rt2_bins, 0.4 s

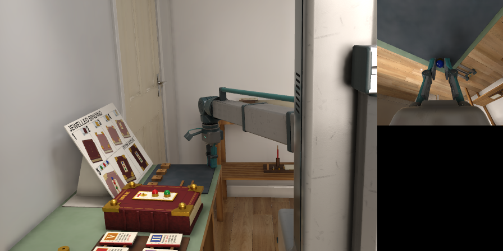R 867 410 23, 0 0 -100, 87 48 0, 18. Camera -597 282 510, 97 14 -22, 13 -99 -5

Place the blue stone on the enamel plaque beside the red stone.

0 101 139 160 128 128 128 233
